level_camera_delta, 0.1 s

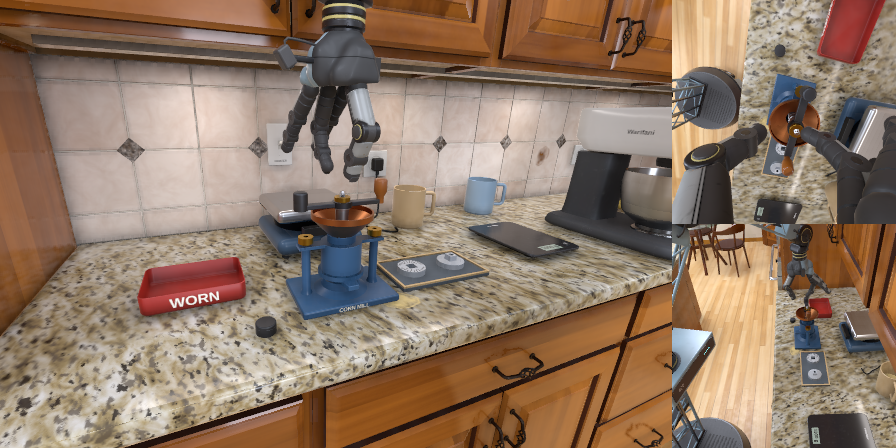R 5 70 514, -2 100 1, -53 -2 84, 45, tips 0 -35 176, 30 125 157, 0 33 178, -30 125 157. Camera 1234, 0 31 95, 100 -2 0

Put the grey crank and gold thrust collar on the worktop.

R507506528501516500501t500500500i500500500m500500500r500500500
